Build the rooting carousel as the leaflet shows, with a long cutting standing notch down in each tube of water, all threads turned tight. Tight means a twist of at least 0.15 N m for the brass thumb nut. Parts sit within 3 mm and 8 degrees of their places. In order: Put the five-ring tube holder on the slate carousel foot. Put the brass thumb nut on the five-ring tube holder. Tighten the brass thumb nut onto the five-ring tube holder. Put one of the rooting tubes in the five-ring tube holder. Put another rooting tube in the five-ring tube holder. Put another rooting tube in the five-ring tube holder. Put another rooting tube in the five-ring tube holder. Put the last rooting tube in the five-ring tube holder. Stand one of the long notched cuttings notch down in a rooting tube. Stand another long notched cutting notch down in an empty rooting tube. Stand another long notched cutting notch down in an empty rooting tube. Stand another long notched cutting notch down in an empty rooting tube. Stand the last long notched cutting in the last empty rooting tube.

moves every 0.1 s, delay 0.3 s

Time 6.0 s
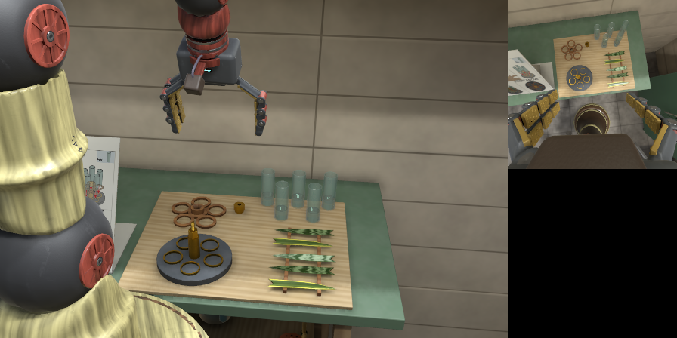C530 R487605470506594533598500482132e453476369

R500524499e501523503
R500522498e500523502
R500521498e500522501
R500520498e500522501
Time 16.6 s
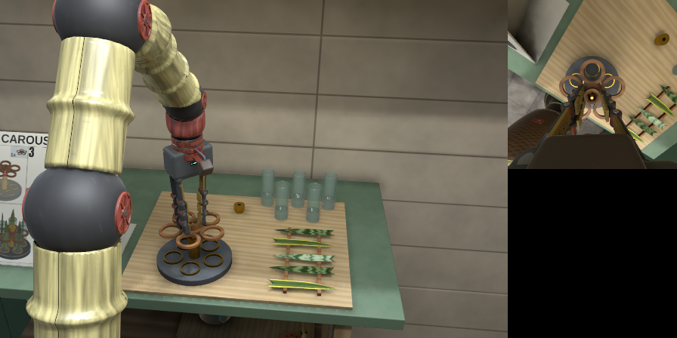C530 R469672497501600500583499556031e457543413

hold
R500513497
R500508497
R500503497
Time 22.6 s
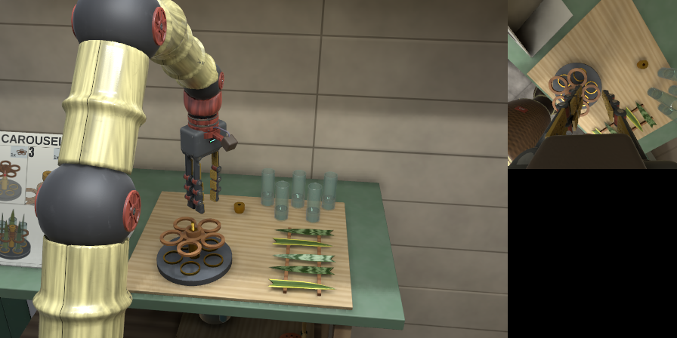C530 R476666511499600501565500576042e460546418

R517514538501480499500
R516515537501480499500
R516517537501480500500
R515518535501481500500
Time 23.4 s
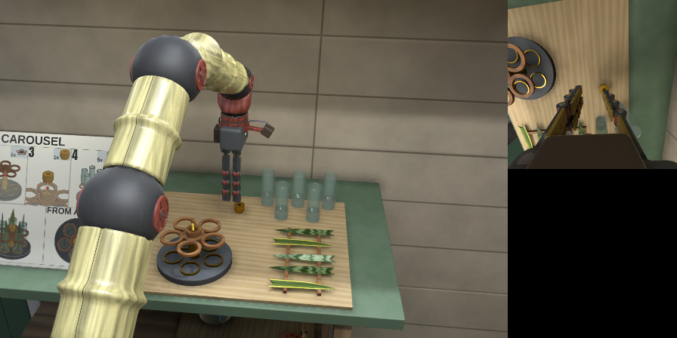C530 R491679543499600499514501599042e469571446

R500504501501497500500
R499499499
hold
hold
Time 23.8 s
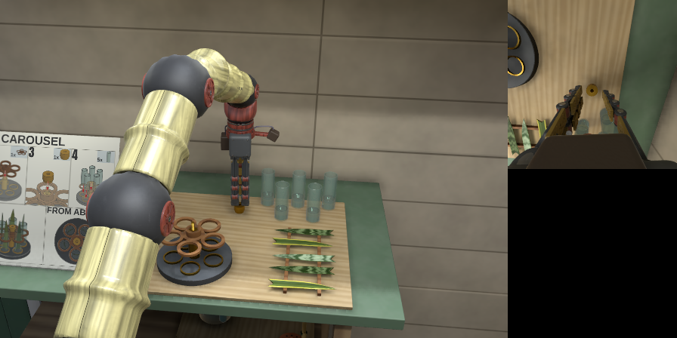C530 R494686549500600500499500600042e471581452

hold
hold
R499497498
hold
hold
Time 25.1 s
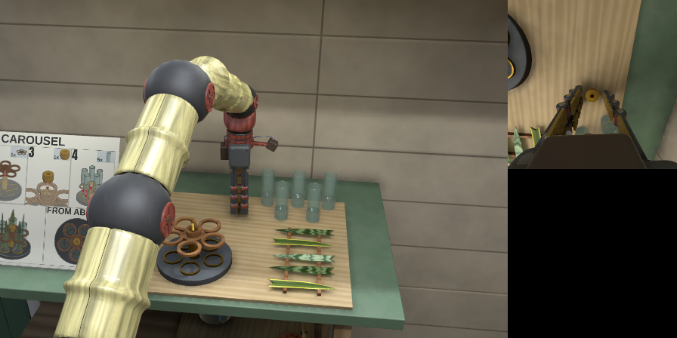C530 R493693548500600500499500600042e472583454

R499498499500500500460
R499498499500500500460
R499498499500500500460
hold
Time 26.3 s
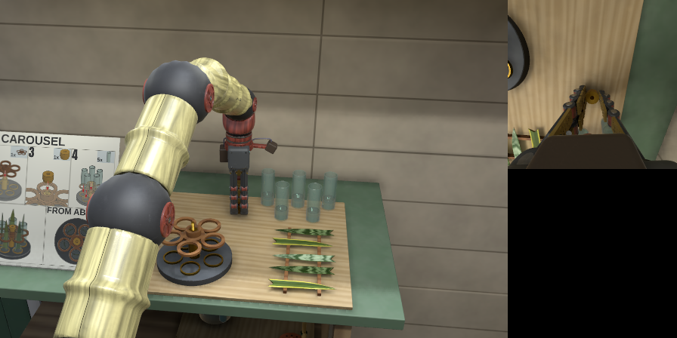C530 R493694548500600500499500600026e471584454

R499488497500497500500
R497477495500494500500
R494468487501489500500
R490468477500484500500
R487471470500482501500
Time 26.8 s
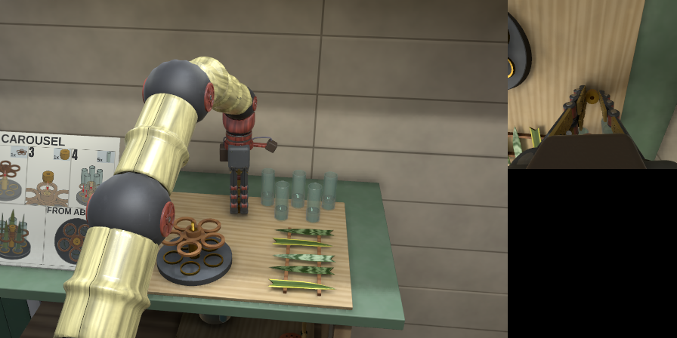C530 R493692548500600499496501600025e471583454

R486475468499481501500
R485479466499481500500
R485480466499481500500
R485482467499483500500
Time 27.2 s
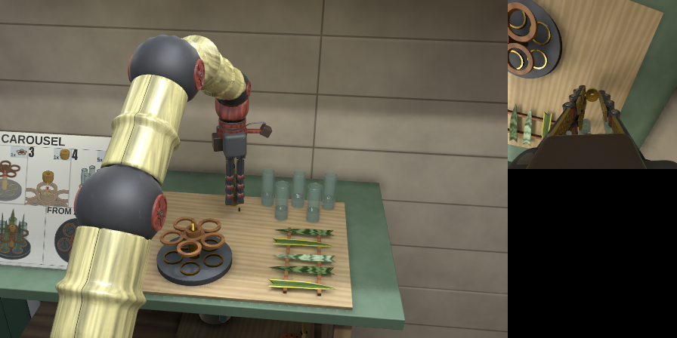C530 R489680539500600501475499597027e469571445

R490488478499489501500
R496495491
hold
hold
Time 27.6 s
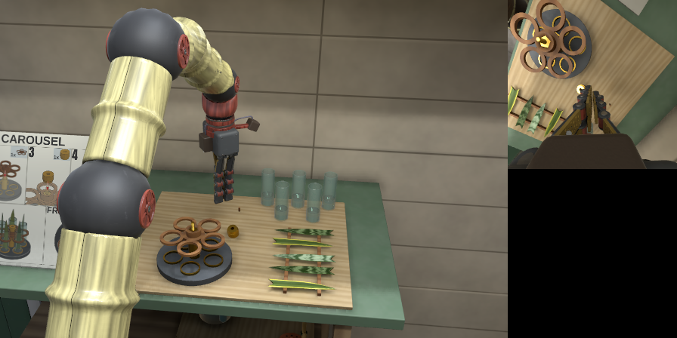C530 R483673526500600501451500587000e465559434

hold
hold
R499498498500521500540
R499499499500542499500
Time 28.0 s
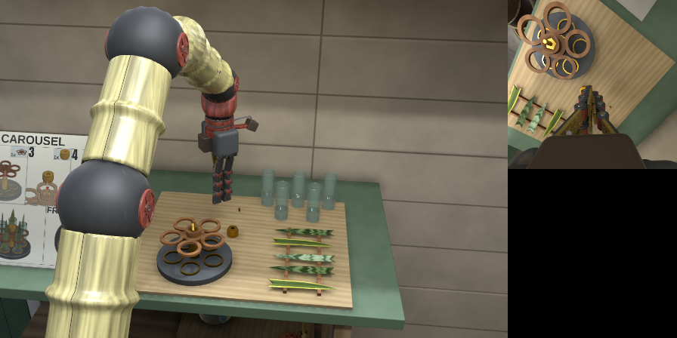C530 R483673526499600500450500586000e465558433

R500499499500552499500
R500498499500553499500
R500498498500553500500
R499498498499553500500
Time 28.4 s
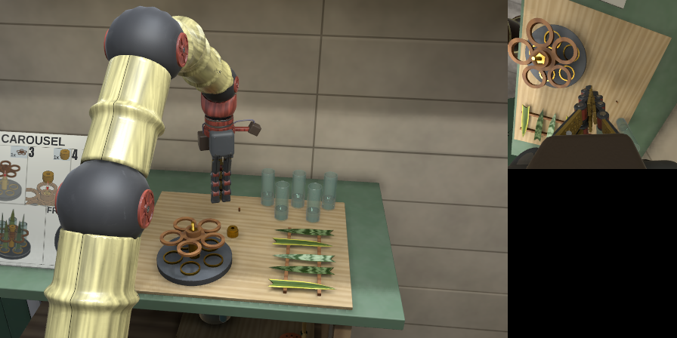C530 R483673526500600500485500599000e465558433

R499498498499553499500
R499498499499554499500
R499498499500554499500
R500498499500553499500
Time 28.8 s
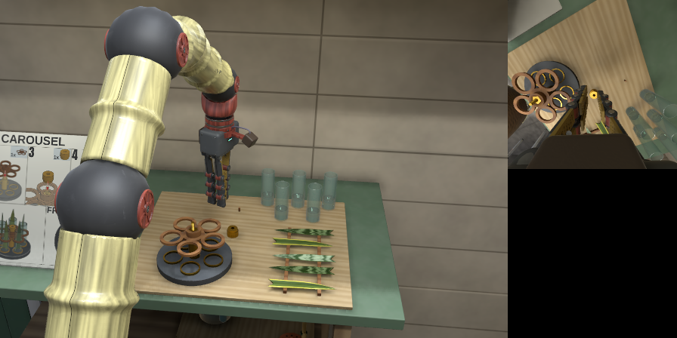C530 R483673525499600500556501583025e465558433

R500498498500553499500
R499498499500553499500
R499498499500553500500
R499498499500553500500
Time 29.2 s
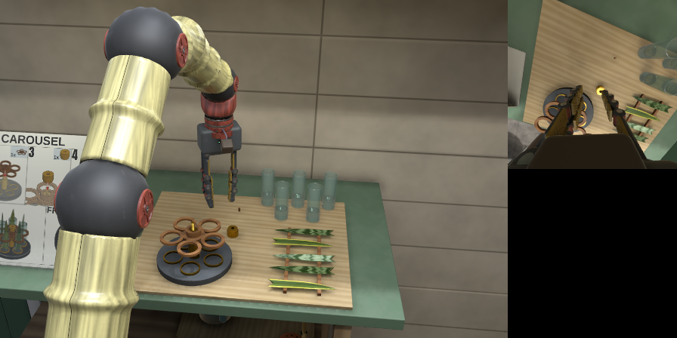C530 R483673525500600499598500521040e464558433

R500498498500553499500
R500498498499553499500
R499498498500553499500
R499498499500553500500
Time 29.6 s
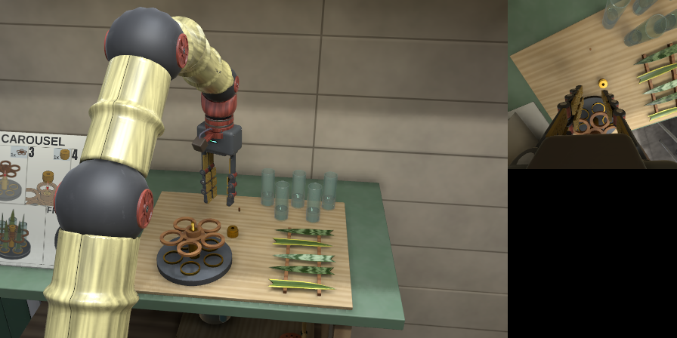C530 R483673526499600500586500448040e465558433

R499498498500553500500
R500498499500553499500
R499499498499553499500
R500500498500550499500
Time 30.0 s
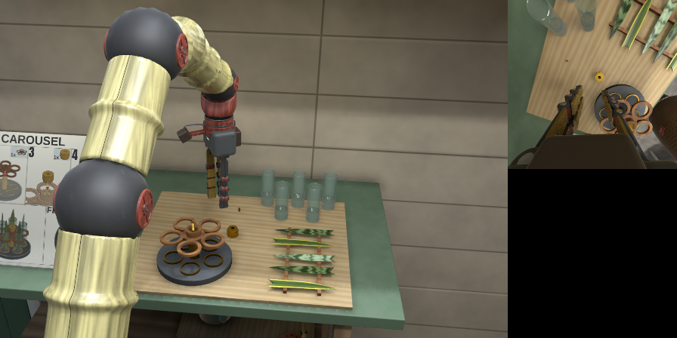C530 R483673526499600500527500404040e464558433

R505506496500532500500
R511513494501513500500
R514519493
R513519493
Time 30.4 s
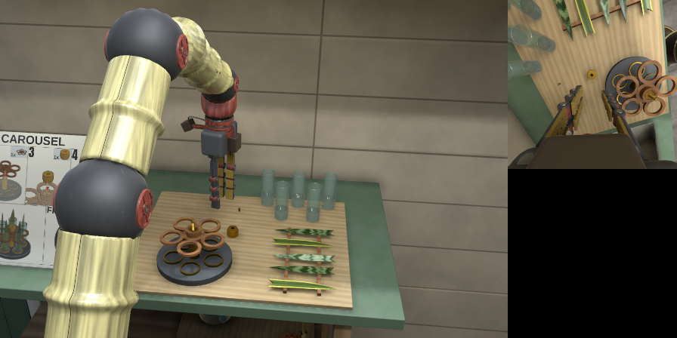C530 R483674525500600499457499410040e465559433

R508519495
R502518497
R499512498
hold
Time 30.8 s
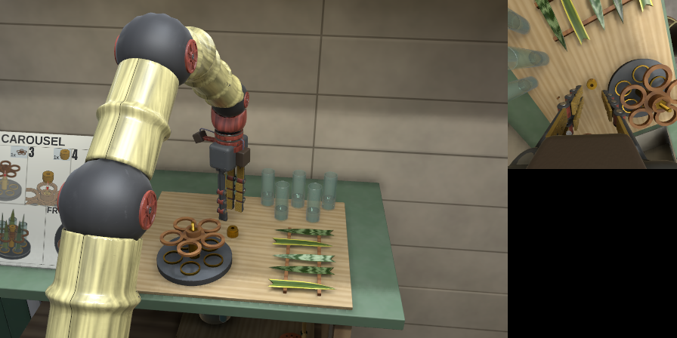C530 R488682523499600500453499412040e467560434

hold
hold
R499509499
R499520499500500499500
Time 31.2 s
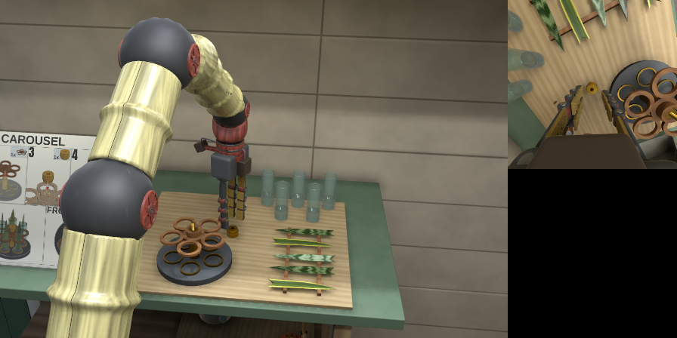C530 R489686523499600500453500412040e468562436

R499522499
R499512500
R499504499
hold
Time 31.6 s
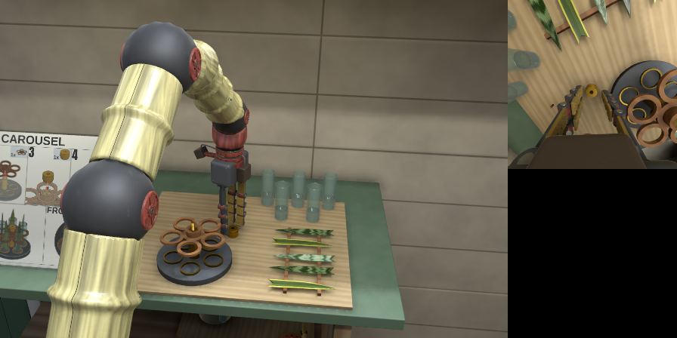C530 R488692523500600500453500412040e468564437

hold
R500497499500500500460
R500498499
hold
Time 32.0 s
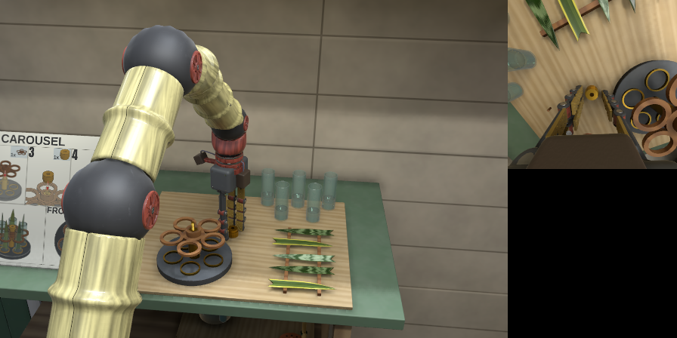C530 R488694523500600500453500412040e468566439

hold
hold
hold
hold
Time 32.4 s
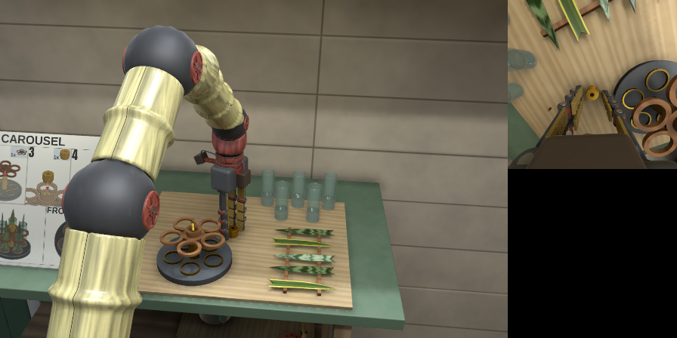C530 R489694523500600500453500412040e469566439

hold
hold
hold
hold
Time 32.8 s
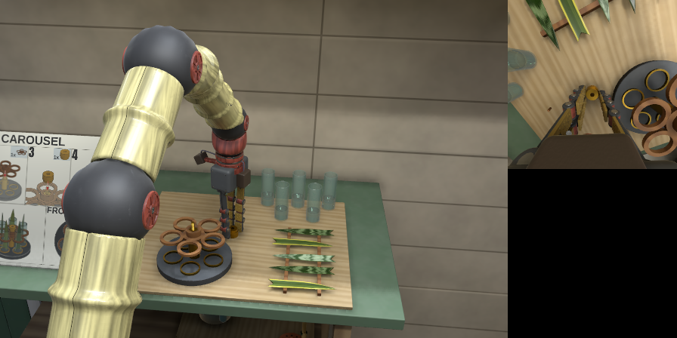C530 R489694523500600500453500412027e469566439

hold
R497493500502500504500
R494488502504500508500
R492488505506500512500
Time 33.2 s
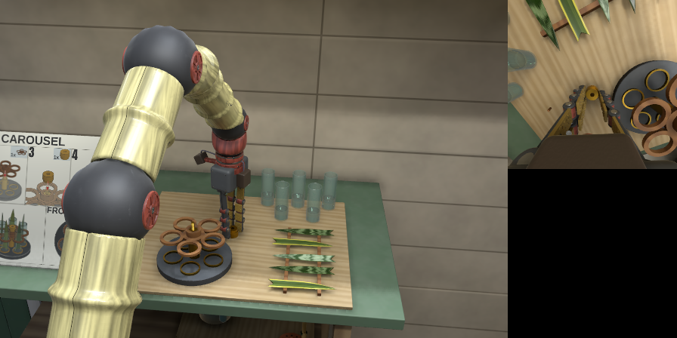C530 R489694523500600500453500412027e469566439

R490493506508500515500
R488496508509500517500
R488496509509500517500
R488496508509500518500
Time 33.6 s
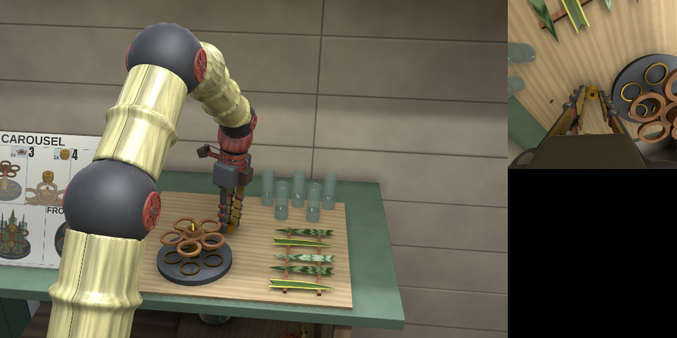C530 R486691525488599506453500412026e470564437

R488496508509500518500
R489495508509501518500
R489495508509501518500
R488496507509500518500
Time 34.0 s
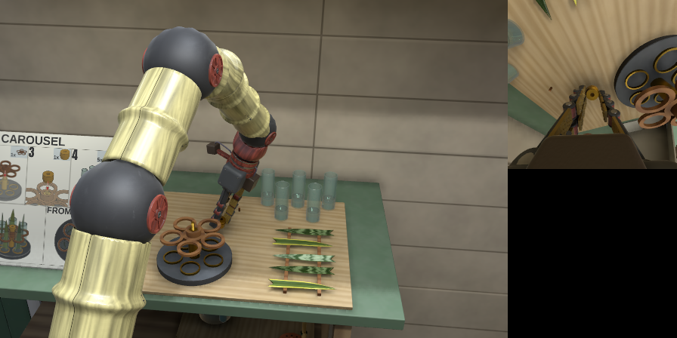C530 R481691528465592518454500411026e476566436

R488496507509500518500
R488496508509500518500
R488496508509501518500
R488497507509501518500
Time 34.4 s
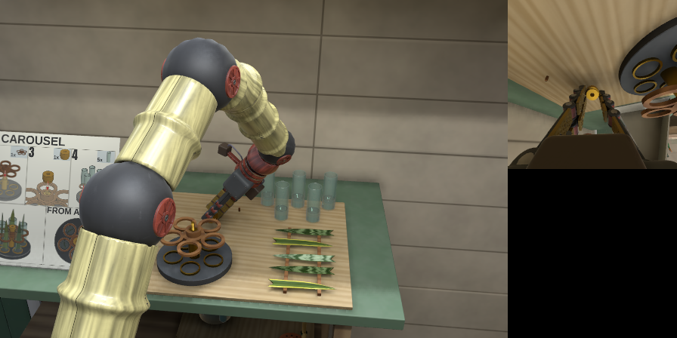C530 R477690532445578528454499411026e482570437

R489496508510501517500
R489498507509500517500
R489499507509500518500
R491502505508500516500
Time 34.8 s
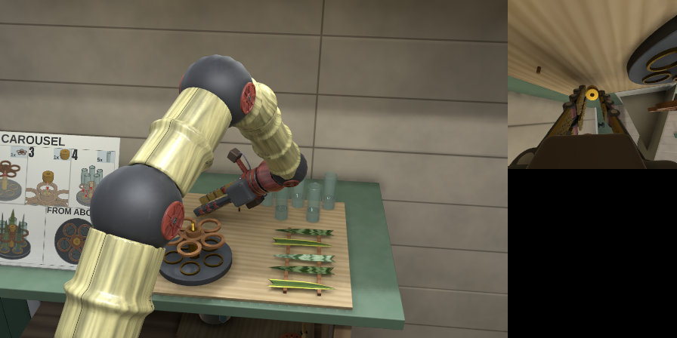C530 R472689536428559537453499412026e488577439

R494505503507501514500
R497505500505501509500
R499505499
R499503499
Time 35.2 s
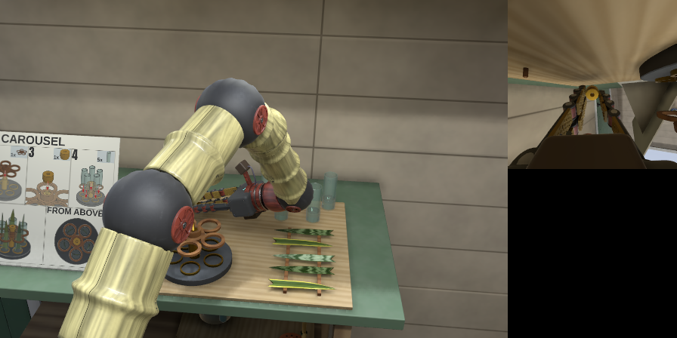C530 R469690539417537543454500411026e492587444

R499503498
R499502498
R500501499
hold
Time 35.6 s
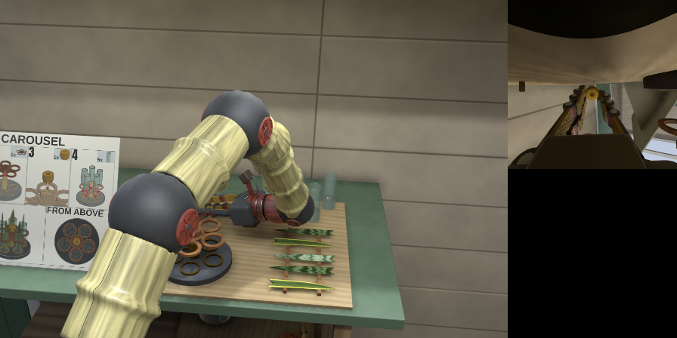C530 R468692540416531545453500412026e494593446

hold
R499498498
hold
hold
R499500499
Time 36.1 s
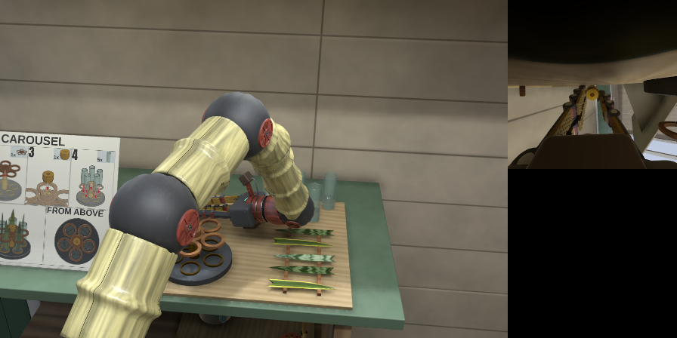C530 R468693540416531545453500412026e495594447

R499501499500500500510
R499502499500500500508
hold
hold
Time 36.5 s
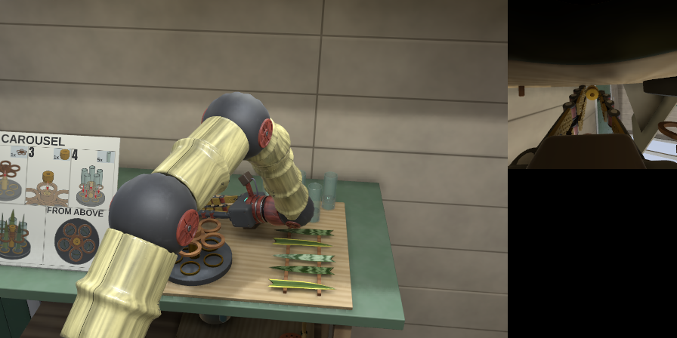C530 R468693540416531545453500412026e495594447

Re501500505
hold
hold
hold
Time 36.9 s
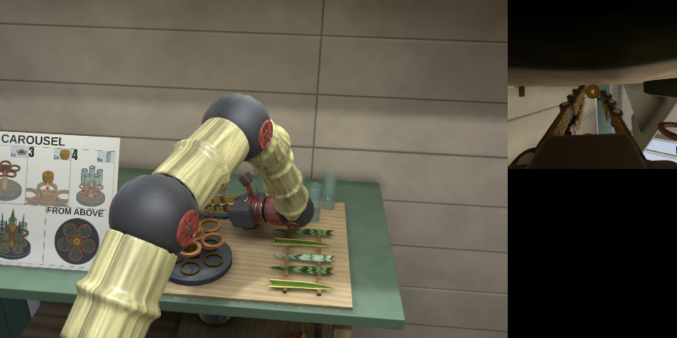C530 R468693540416530545453501412034e495594447

hold
R499498498
R499495498498500498504
R499493497495500492500
R498493497493500486500
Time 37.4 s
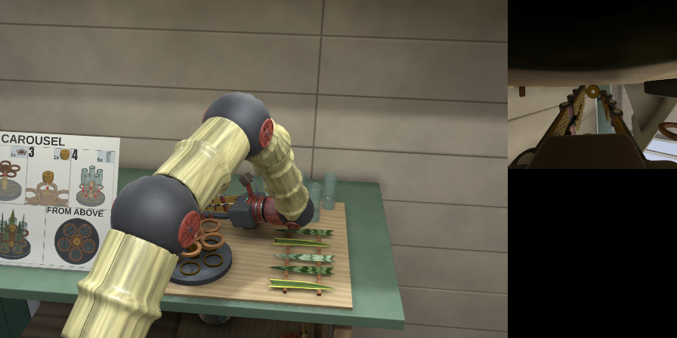C530 R468693540416530545453501412034e495594447

R497493498492499483500
R496496498491499482500
R497497500491500482500
R498498500491500482500
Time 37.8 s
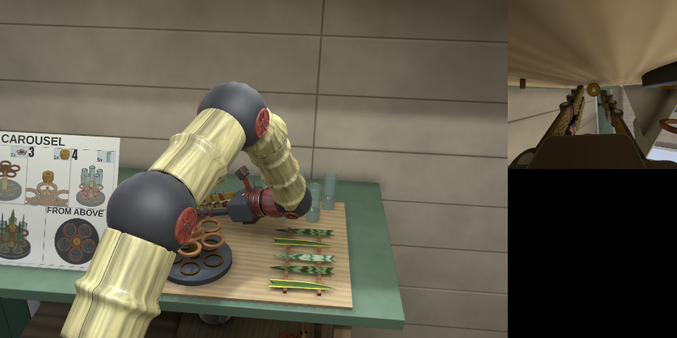C530 R468692539419540543453500412035e492587445

R498498500491500482500
R498498499491499482500
R497498499491499482500
R497498500491500482500
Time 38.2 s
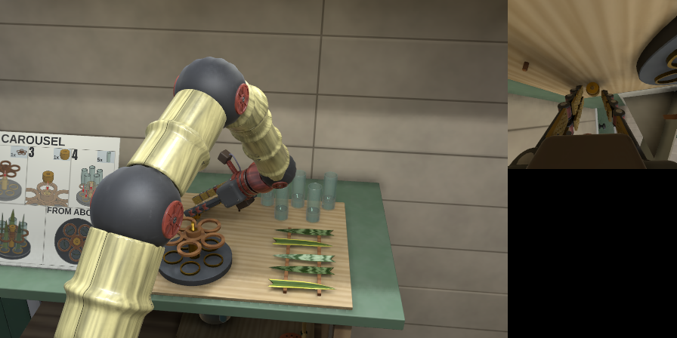C530 R467692540432564536453500412039e484577442

R497499500491500481500
R497500500491500481500
R497500500491499482500
R497501499491500482500
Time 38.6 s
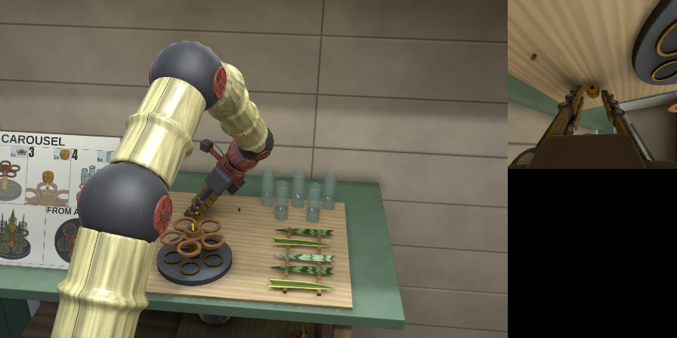C530 R466692540450583526453499412039e476572442

R498501499491500482500
R497502499491500482500
R497502499491499482500
R498502499492499483500
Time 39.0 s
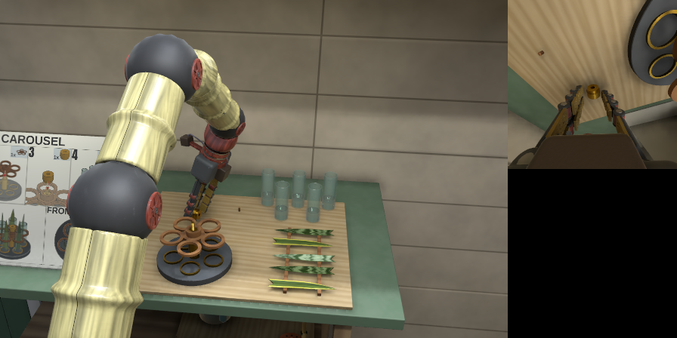C530 R465692541472595514453500412039e467570444

R499501499494500489500
R499499498497500495500
hold
hold
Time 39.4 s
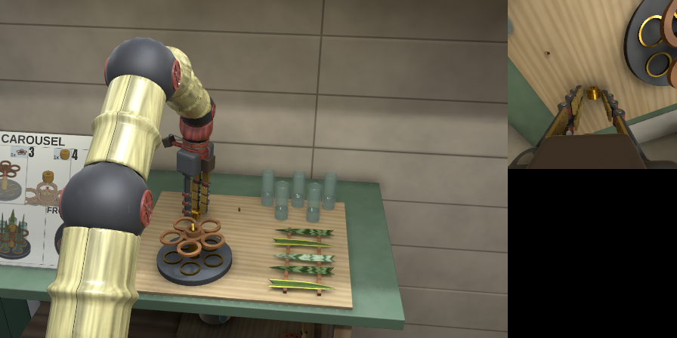C530 R465694541496600502453500412039e459573448

R498499497501497500500
R496499496501495500461
R496498496500496500500
R498498498
